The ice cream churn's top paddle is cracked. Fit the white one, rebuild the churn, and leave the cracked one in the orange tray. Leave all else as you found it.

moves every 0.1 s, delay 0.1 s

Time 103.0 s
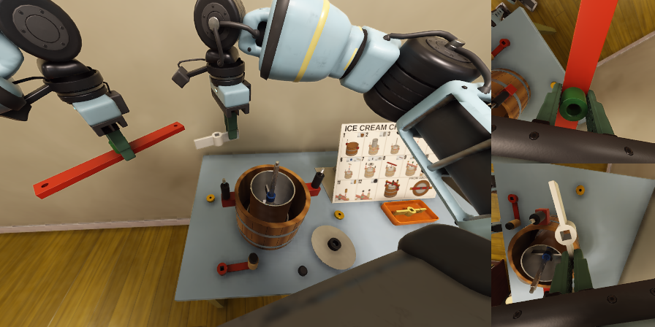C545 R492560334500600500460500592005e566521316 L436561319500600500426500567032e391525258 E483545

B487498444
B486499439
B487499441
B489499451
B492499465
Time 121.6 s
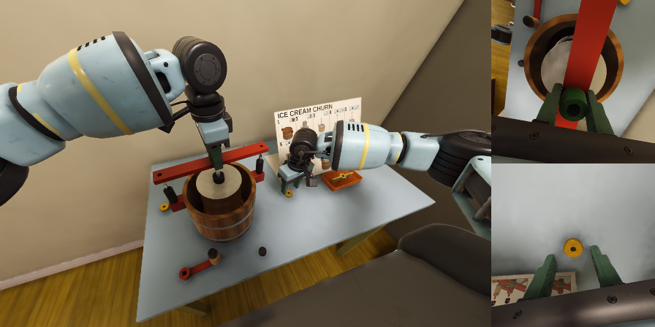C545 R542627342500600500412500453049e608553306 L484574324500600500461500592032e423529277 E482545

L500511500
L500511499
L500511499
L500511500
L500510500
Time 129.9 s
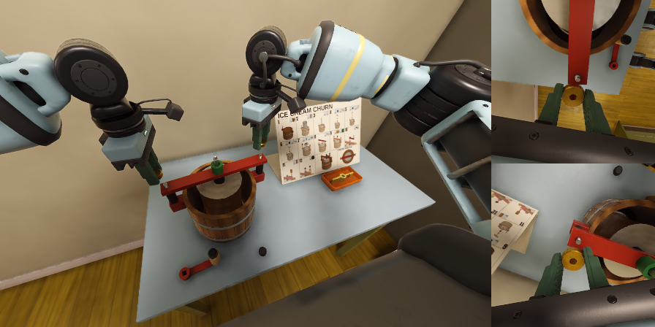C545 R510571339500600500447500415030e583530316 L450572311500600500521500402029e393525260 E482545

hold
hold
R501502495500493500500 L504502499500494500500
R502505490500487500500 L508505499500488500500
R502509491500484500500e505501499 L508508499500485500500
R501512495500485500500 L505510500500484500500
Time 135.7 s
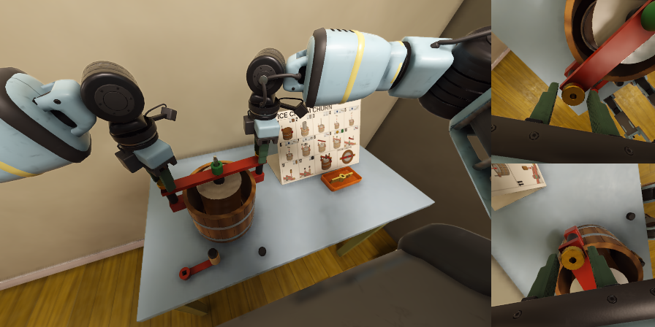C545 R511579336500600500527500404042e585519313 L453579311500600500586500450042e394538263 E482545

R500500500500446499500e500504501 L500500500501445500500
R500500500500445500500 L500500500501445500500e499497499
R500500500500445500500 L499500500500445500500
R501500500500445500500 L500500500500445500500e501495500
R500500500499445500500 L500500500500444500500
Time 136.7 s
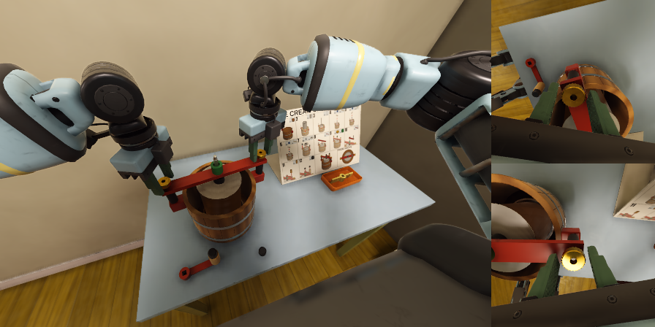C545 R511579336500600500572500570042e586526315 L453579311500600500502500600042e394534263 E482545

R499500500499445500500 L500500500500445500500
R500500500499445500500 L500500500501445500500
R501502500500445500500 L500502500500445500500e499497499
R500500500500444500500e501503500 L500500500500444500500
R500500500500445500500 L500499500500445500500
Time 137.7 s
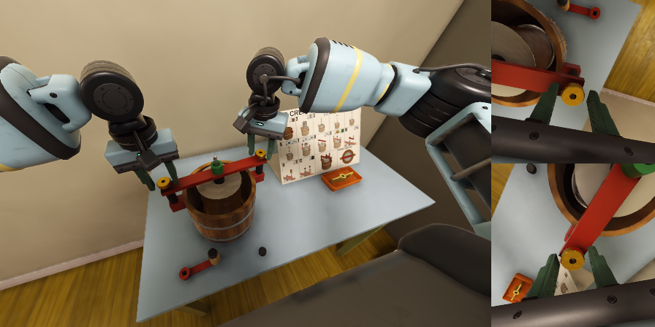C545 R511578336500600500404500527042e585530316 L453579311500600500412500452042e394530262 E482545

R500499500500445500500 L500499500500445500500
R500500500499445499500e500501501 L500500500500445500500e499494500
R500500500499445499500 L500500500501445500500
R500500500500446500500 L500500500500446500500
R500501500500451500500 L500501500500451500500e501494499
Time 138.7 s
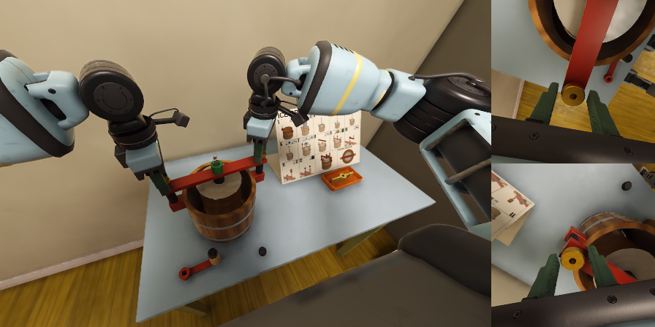C545 R511578336500600500469500405042e585534316 L453578311500600500544500410042e394525261 E482545

R500500500500500500494 L500500500500500500494
hold
R500500500500500500494 L500500500500500500494
L500500500500500500494
R500500500500500500494 L500500500500500500494
L500500500500500500494
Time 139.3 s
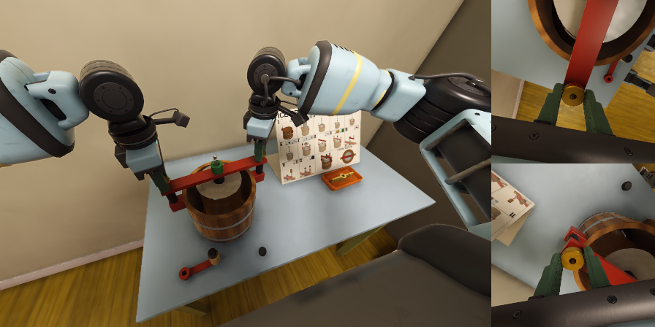C545 R511578336500600500469500405031e585534316 L453578311500600500544500410030e394525261 E482545

hold
L500500500500500500494
R500500500500500500494
hold
R500500500500503500500e499497500 L500500500500503500500
R500500500500517500500e501494499 L500500500500517500500
R500500500500533500500 L500500500500533500500
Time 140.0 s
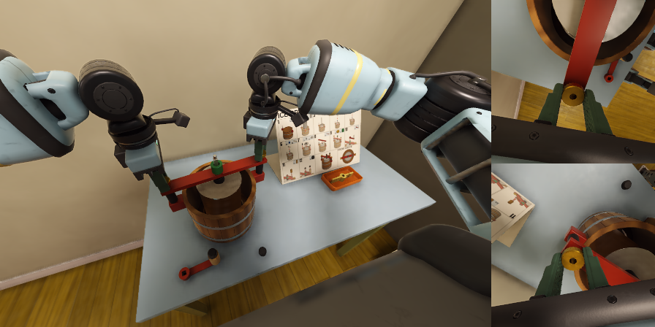C545 R511578336500600500464500407029e585533316 L453578310500600500540500408030e394525261 E482545

R500500500500545500500 L500500500500545500500e499503500
R500500500500551500500 L500500500500552500500
R500500499500554500500 L500500500500555500500
R500500499501555500500 L500500500500555500500e499505500
R500500499501555500500 L500500500500555500500
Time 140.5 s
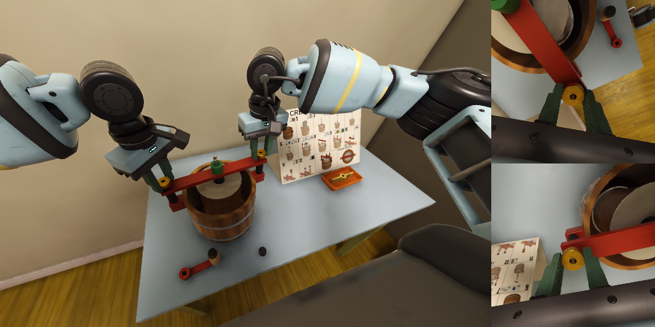C545 R511578336500600500404500471029e585532316 L453579311500600500452500412030e394528261 E482545

R500500499501555500500e500494500 L500501500500555500500
R500500499500555500500 L500501499500555500500
R499500499500555500500 L500501499500555500500e500504501
R499500499501556500500 L500501499499555500500
R499500500501555501500e500494499 L500500499499555500500
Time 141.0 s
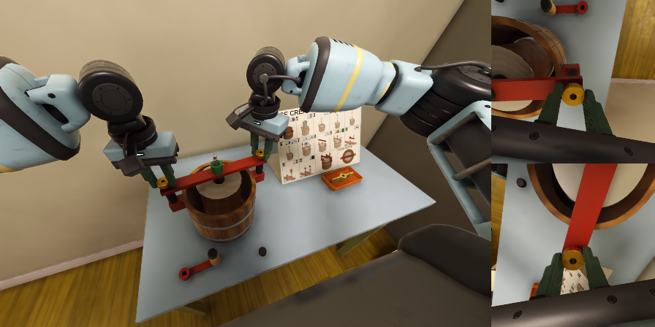C545 R511578336500600500427501568029e585529315 L453578310500600500400500497030e393530262 E482545

R499500500501555501500 L500500499500555500500
R499500500501555500500 L500501499500555500500
R499500500501555500500 L499501499499555500500e501501501
R499500500501555500500 L499501499499555500500
R499500500502555500500e501492498 L499501499500555501500
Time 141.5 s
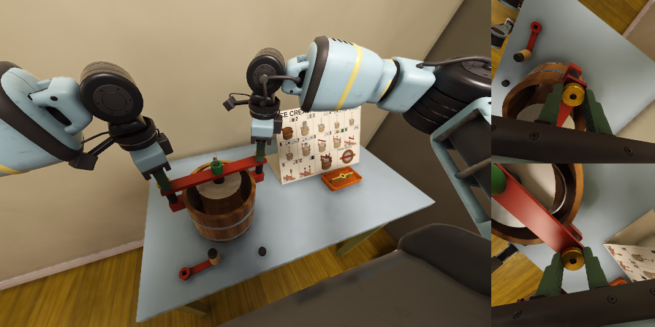C545 R511579336500600499522501597029e585528315 L453579311500600500447500585030e393533262 E482545

R499500500502555500500 L499501500500555501500
R499500500501555500500 L499501500500556500500
R499500500501556500500 L499501500500556500500e501502501
R499500500501555499500 L499501500500555501500
R499500500501555499500e499491498 L499501500500555500500
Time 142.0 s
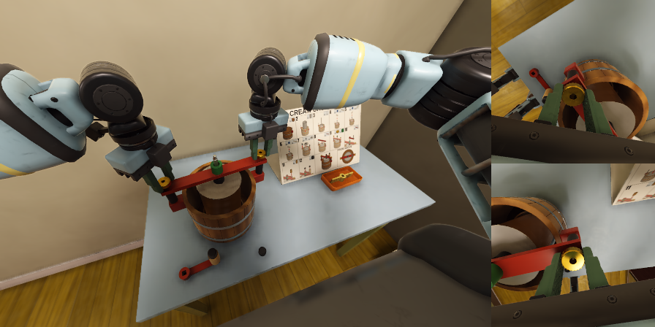C545 R511579336500600500596501529029e586525314 L453579311500600500548500588030e393535263 E482545

R499500500501555499500 L499501500500555500500
R499500500500555499500 L499501500500555501500e501501501
R500500500500555500500 L499501500500555501500
R500500500500555500500 L499501500500555500500
R500500500500555500500e498491498 L499501500500555500500e501501501
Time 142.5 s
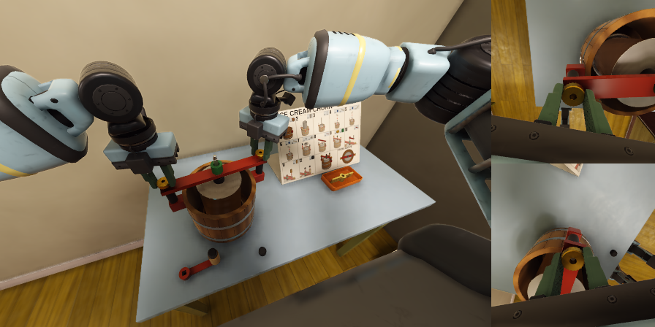C545 R511578336500600500574500432029e585521314 L453579311500600500600500503030e393536263 E482545

R500500500500554500500 L499501500500554501500
R500500500500549500500 L499501500500549500500
R500500500500540500500 L499501500500540500500e502509502
R500500500500524500500 L499501500500523501500
L499501500500508500500e501506501
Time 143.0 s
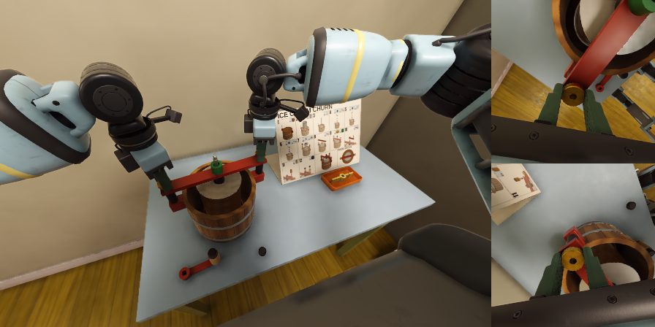C545 R511579336500600500496500400029e585518313 L453579311500600500567500426030e394539263 E482545

hold
hold
R500500500500500500513 L499501500500499501512
hold
hold
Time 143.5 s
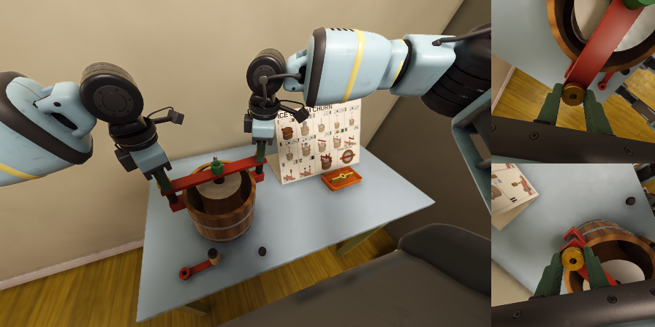C545 R511579336500600500492500400038e585518313 L453579311500600500565500424038e394541264 E482545

hold
R500499500500497500500 L501500500500497500500
R500500500500483500500 L501499500500484500500
R500500500500467500500 L501499500500468500500e498490498
R500500500500455499500 L501500500500455500500e497485497
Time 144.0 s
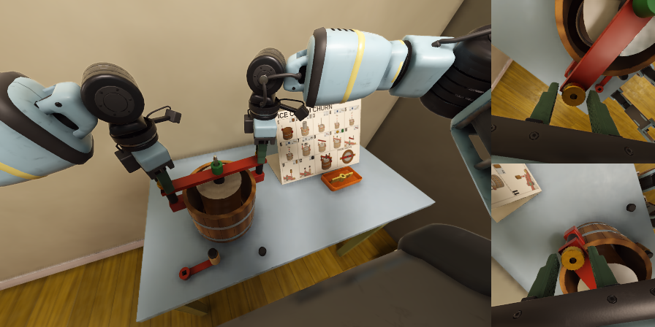C545 R511579336500600500510500401042e585518313 L453579311500600500577500436042e394541264 E482545

R500500500500448500500e501504501 L500499500500448500500
R500500500500445500500 L499499500500445500500
R500500500500445500500 L500500500501445500500
R500501500500445500500 L500502500500445500500
R500499500500445500500 L500500500500445500500e499497499
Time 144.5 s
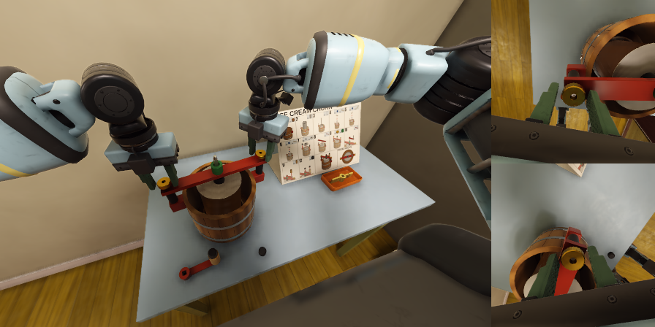C545 R511579336500600500589500454042e585521314 L453579311500600500596500529042e394536263 E482545

R500500500500445499500 L500499500500444500500
R500500500500445499500e499503501 L500499500500444500500
R500500500499445500500 L500499500500445500500
R500500500499445500500 L500500500500445500500e501495500
R500501500500445500500 L500501500500445500500
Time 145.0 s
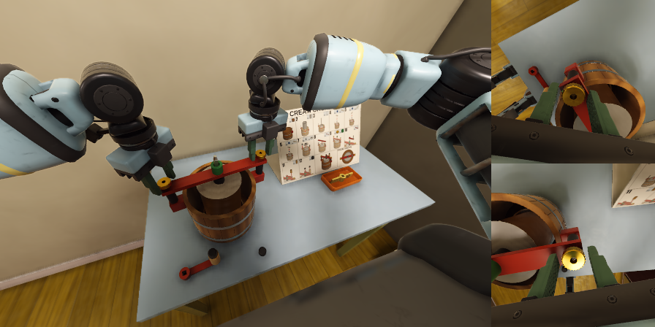C545 R511579336500600500585500553042e585525315 L453579311500600500523500597042e393535263 E482545

R500500500500444500500 L500500500500445500500
R500500500500444500500 L500501500500445500500e501494500
R500500500500445500500 L500500500500444500500
R500500500499445500500e500503500 L500499500500444500500
R500500500499445499500 L500500500500445500500
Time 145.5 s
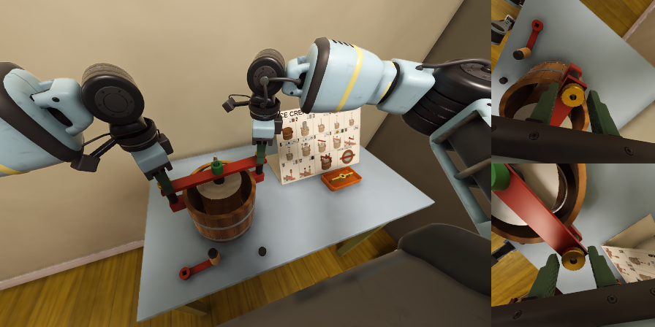C545 R511579336500600500496500600042e586528315 L453579311500600500427500568042e393532262 E482545

R500499500500445500500 L500500500500445500500e500494499
R500499500500445500500 L500499500500445500500
R500500500500444500500 L500499500500445500500
R500501500499444500500e499503501 L500500500500445500500e500495499
R500500500499445500500 L500500500500444500500
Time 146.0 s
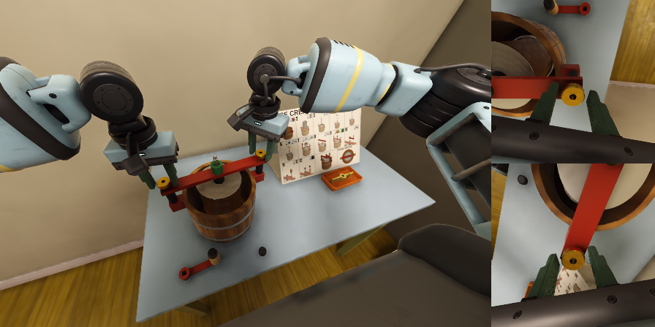C545 R511578336500600500411500546042e586530315 L453579311500600500404500472042e393530262 E482545

R500500500500445500500 L500500500500445500500
R500500500500445499500 L500500500500445500500e500493498
R500500500500445499500 L500500500500445500500
R500500500500445500500e501502500 L500500500500445500500
R500500500500446500500 L500500500501446500500
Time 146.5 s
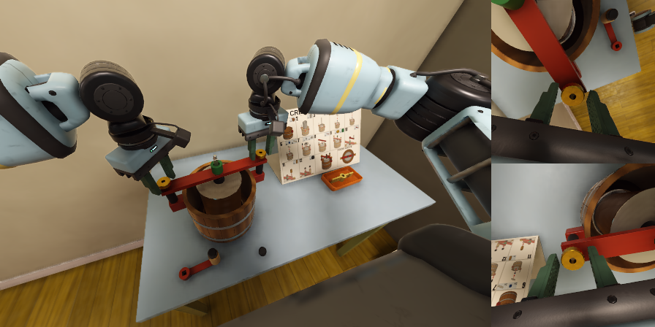C545 R511578336500600500415500447042e585532316 L453579310500600499476499403042e394526261 E482545

R500500500500451500500 L500499500501451500500
R500500500499460500500 L500500500500460500500
R500500500500477499500 L500500500500476500500e501494499
R500500500500492499500
hold
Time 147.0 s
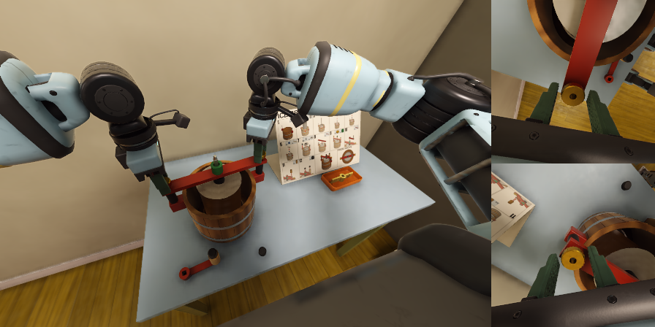C545 R511579336500600500468500405042e585534316 L453579311500600500544500410042e394524261 E482545

hold
R500500500500500500494 L500500500500500500494
hold
L500500500500500500494
R500500500500500500494
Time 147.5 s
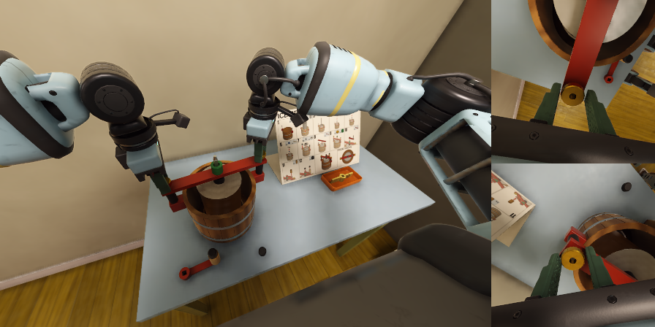C545 R511579336500600500469500405036e585534316 L453579311500600500544500410030e394524261 E482545

L500500500500500500494
R500500500500500500494
L500500500500500500494
R500500500500500500494
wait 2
R500500500500503500500 L500500500500503500500
R500500500500517501500 L500500500500517500500
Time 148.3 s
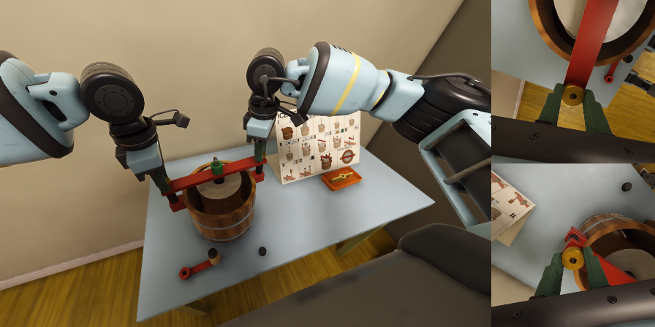C545 R511579336500600500469500405030e585534316 L453579311500600500544500410029e394524261 E482545

R500500500500533501500e502495499 L500500500500533500500
R500500500501545500500 L500500500499545500500
R500500500501552500500 L500500500499552500500
R500500500501554500500 L500500500500554500500e500505501
R500500500501555500500 L500500500500555500500
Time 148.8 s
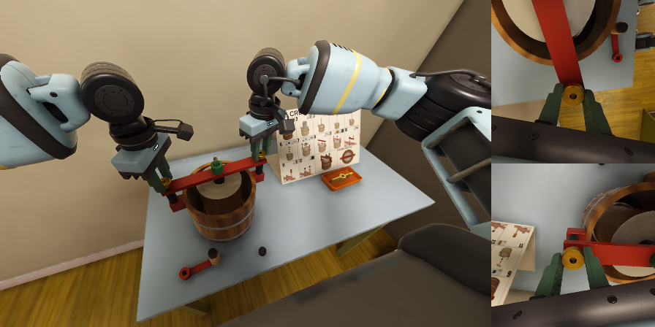C545 R511579336500600500418500443030e585532316 L453579311500600500481500402029e394527261 E482545

R500500500501555500500e501494499 L500500500499555500500
R500500500501555500500 L500500500499555500500
R500500500501555500500 L500500500500555501500e499503500
R500500500501555500500 L500500500500556501500
R500500500501556500500e500495499 L500500500500556501500
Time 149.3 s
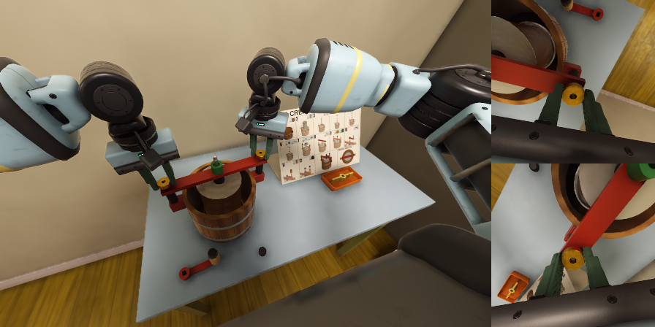C545 R511578336500600500409500542030e586530315 L453579311500600500406500466029e393529262 E482545

R500500500501555500500 L500500500500555501500
R499500500501555500500 L500500500500555501500e501502501
R500500500501555500500 L500500500500555501500
R500500500501555500500 L499500500500555501500
R500500500501556500500e499494499 L499500500500555501500
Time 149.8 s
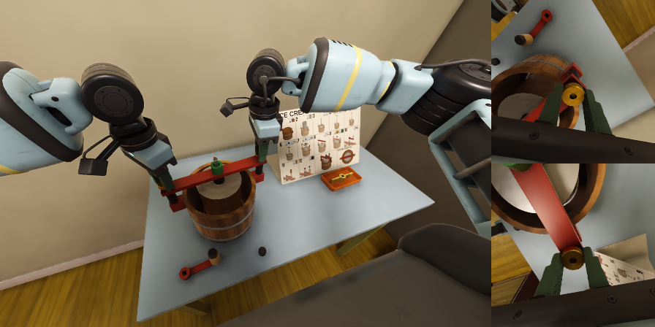C545 R511579336500600499491501600030e585529315 L453579311500600500424500565029e393533262 E482545

R499500500501556500500 L499500500500556501500e501501501
R500500500501555500500 L499500500500556501500
R500500500501555500500 L499500500500555500500
R500500500501555499500 L499500500500555500500e501502501
R500500500501555499500 L499500500500555501500
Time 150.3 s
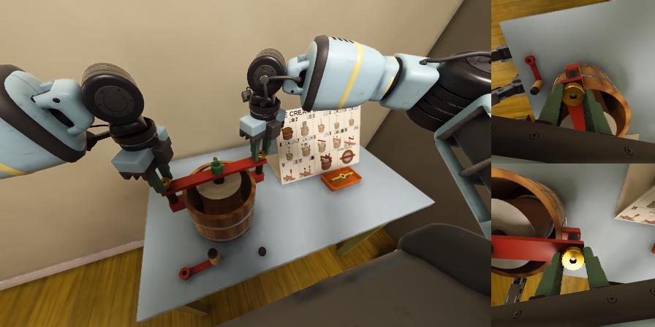C545 R511579336499600499582501558030e586526315 L453579311500600500518500598029e393535263 E482545

R500500500501555499500e499491498 L499500500500555500500
R500500500501556499500 L499500500500555500500
R500500500501556499500 L499500500500555500500e501501501
R500500500500555499500 L499500500500555500500
R499500500500555499500 L499500500500556500500
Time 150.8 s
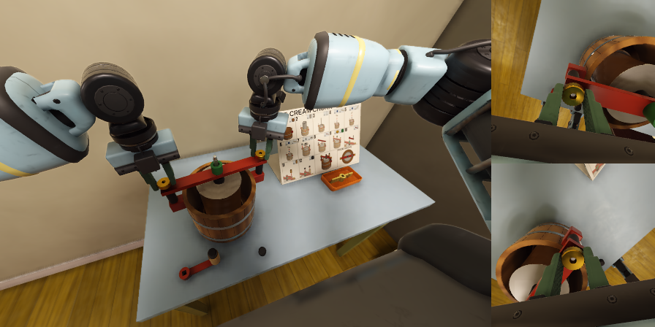C545 R511579336499600500591501458030e586522314 L453579311500600500594500534029e394536263 E482545

R499500500500555499500 L499500500500556500500e501502501
R499500500500554500500 L500500500500554500500
R500500500500549500500e499490497 L500500500500548500500
R499500500500541500500 L499500500500540500500e500510501
R499500500500524500500 L499500500500524500500
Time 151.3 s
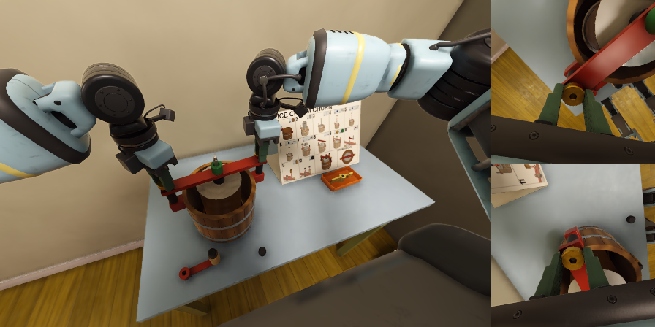C545 R511579336500600500514500401030e585518313 L453579311500600500579500439029e394538263 E482545

R499500500500508500500
L499500500500501500500
hold
R499500500500500500512 L499500500500500500513
hold
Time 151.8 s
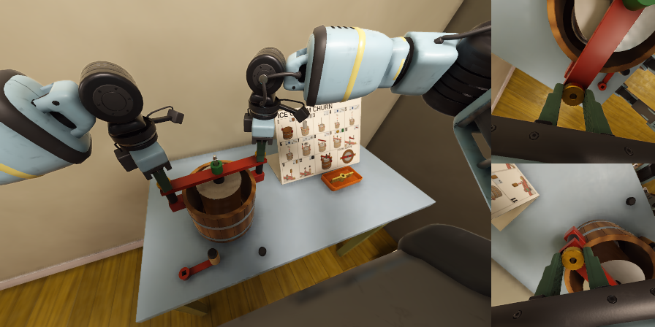C545 R511578336500600500492500400030e584517312 L453579311500600500565500424029e394540263 E482545

hold
hold
R501500500500497500500 L501500500500497500500
R501500500500483500500 L501500500500483500500
R500500500500467500500 L501500500500467500500
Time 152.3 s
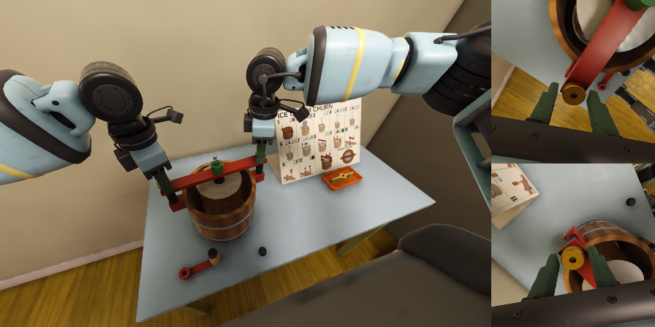C545 R511578336500600500497500400042e585517313 L453579311500600500568500427042e394540263 E482545

R500500500500455500500 L500500500500455500500e500489499
R501500500500448500500 L500500500500449500500
R500500500500445500500 L500500500500446500500e500491499
R500501500500445499500 L500501499500445500500
R500499500500445499500 L500499500501445500500
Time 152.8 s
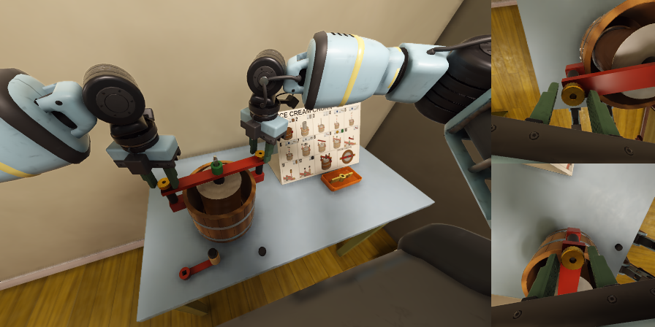C545 R511579336500600500570500429042e585521314 L453580311500600500600500498042e394537263 E482545

R500500500499445500500 L500500500500444500500e499496499
R500500500500445500500 L500500500500445500500
R500500500500445500500e499503501 L500500500500445500500
R500500500500445500500 L500499500500445500500
R500500500500445500500 L499500500500445500500
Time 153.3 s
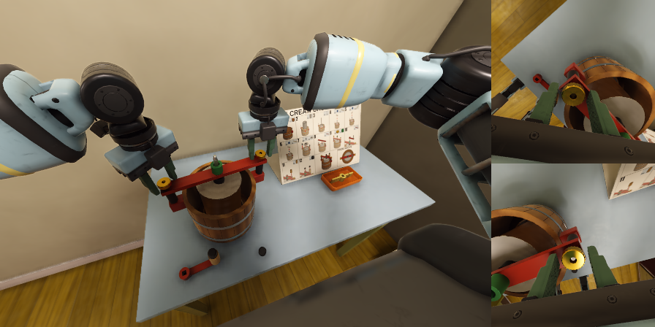C545 R511579336500600500594500535042e585524314 L453579311500600500543500591042e393535263 E482545

R500500500500445499500 L500500500500445500500e501495500
R500500500500445499500 L500500500500445500500
R500500500499445500500 L500500500500445500500
R500501500499445500500 L500501500500445500500e499496499
R500500500500444500500e501502500 L500500500500444500500
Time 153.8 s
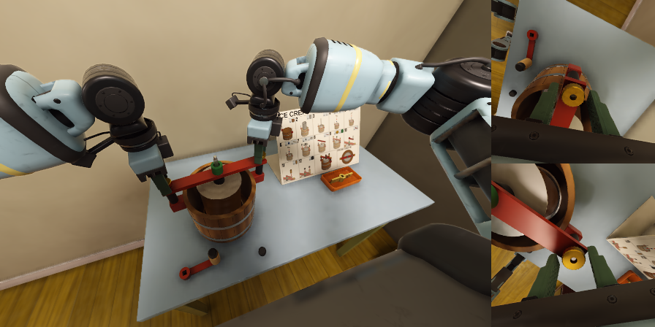C545 R511579336500600500517500598042e585528315 L453579311500600500444500583042e393534263 E482545

R500500500500444500500 L500499500500444500500
R500498500500445500500 L500498500501445500500
R500502500499445499500 L500501500500445500500
R500499501499445500500 L500500501500445500500e500494499
R500500500500445500500 L500500500500445500500
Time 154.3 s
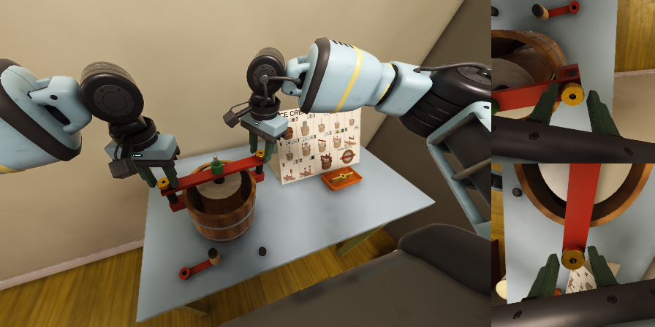C545 R511578336500600500423500564042e586530315 L453579311500600500400500492042e393531262 E482545

R500500499500445500500e501501500 L500500499500445500500
R500500500500445499500 L500499500500445500500
R500500501500445499500 L500499500500445500500e501493499
R500501500499445500500 L500500500500445500500
R500500500499445500500 L501500500501445500500
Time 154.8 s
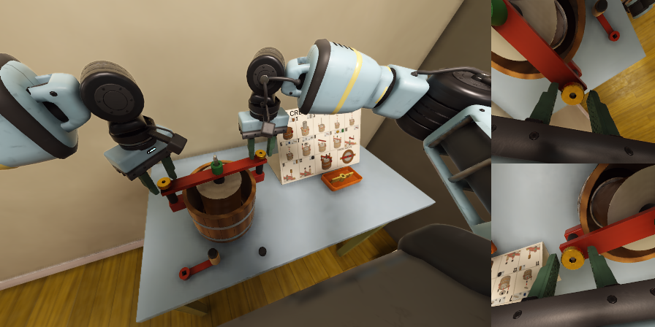C545 R511578336500600500406500466042e585531316 L453579311500600500457499410042e394527261 E482545

R500499500500446500500e500501500 L500500500501445500500e500493498
R500499500500451500500 L500500500500451500500
R500500500500459500500 L500500500500460500500
R500501500500477499500 L500500500500477500500
R500500500500492499500 L500500500500492500500
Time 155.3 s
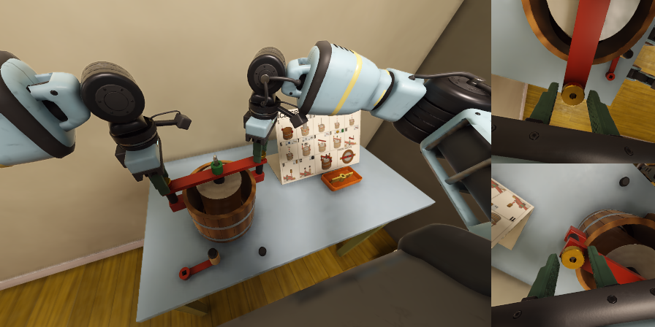C545 R511578336500600500466500406042e585533316 L453579311500600500541500409042e394525261 E482545

R500500500500499500500 L500500500
hold
R500500500500500500494 L500500500500500500494
R500500500500500500500
R500500500500500500494 L500500500
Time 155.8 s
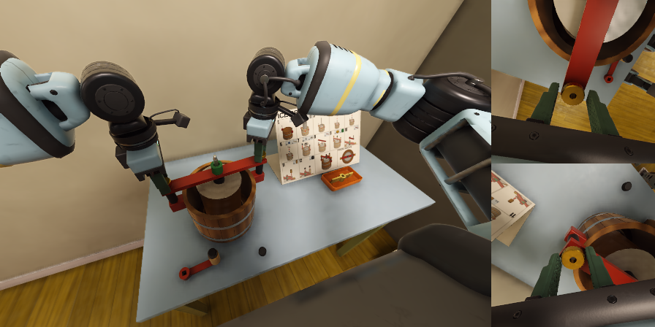C545 R511578336500600500469500405036e585534316 L453579311500600500544500410041e394524261 E482545

L500500500500500500494
R500500500500500500494
L500500500500500500494
R500500500500500500494
L500500500500500500494
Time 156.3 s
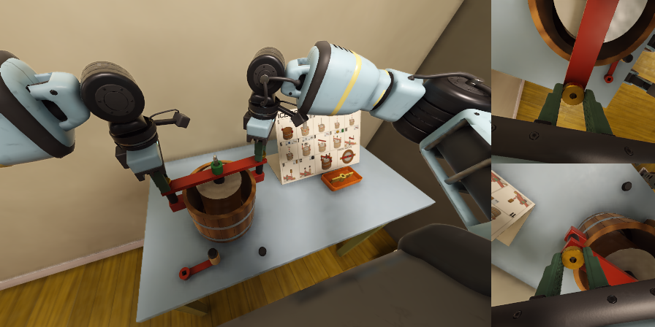C545 R511578336500600500469500405029e585534316 L453579311500600500544500410030e394524261 E482545

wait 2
R500500500500503500500 L500500500500503500500
R500500500500517500500 L500500500500517500500
R500500500500533500500 L500500500500533500500e499503500
R500500500500545500500e501494499 L500500500500545500500
R500500500501552500500 L500500500500552500500
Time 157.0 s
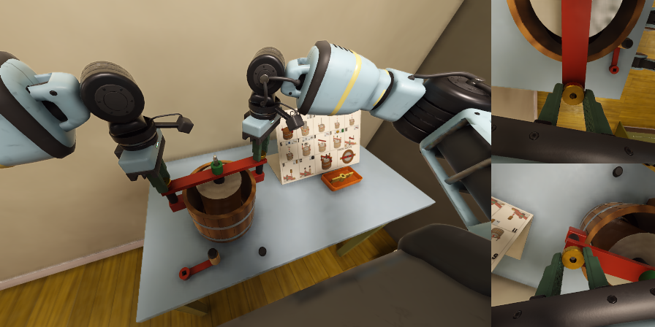C545 R511578336500600500439500421029e585533316 L453579311500600500512500401030e394525261 E482545

R500500500501555500500 L500500500500555500500
R500500499501555500500 L500500500500555500500e499505501
R500500499501555500500 L500500500499555500500
R500500499501555500500 L500500500499555500500
R500500499501555500500e501495500 L500500499499555500500e500503501
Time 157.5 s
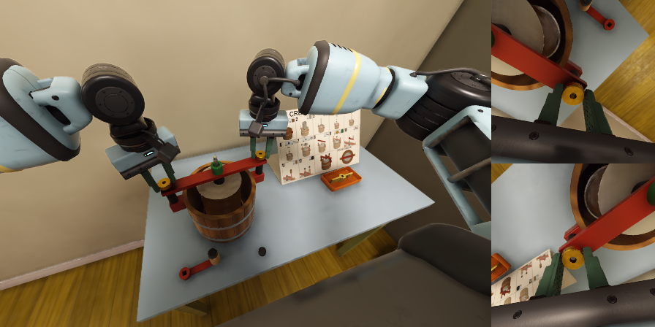C545 R511579336500600500401500513029e585532316 L453579311500600500420500439030e393529262 E482545

R499500499501555500500 L500500499499555500500
R499500499501555500500 L500500499500555500500
R499500499500555500500e500495499 L500500499500556500500e500505501
R499500500501555501500 L500500499500556501500
R499500500501555500500 L500500499500555501500e501501501
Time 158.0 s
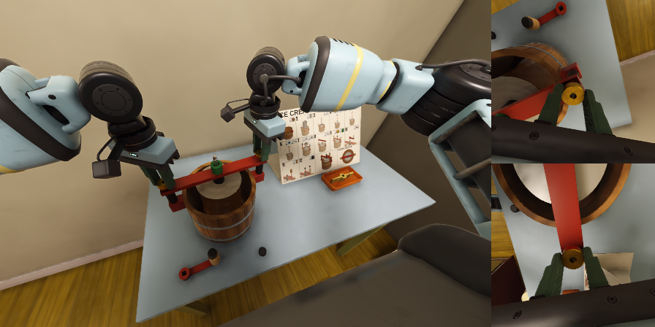C545 R511578336500600500461500592029e585529315 L453579311500600500408500538030e393531262 E482545

R499500500501555500500 L500500499500555501500
R499500500501555501500 L499500499500555501500
R499500500501555500500e502493498 L499500499500555501500
R499500500501556500500 L499500500500555501500
R499500500502555500500 L499500500500555501500e501501501
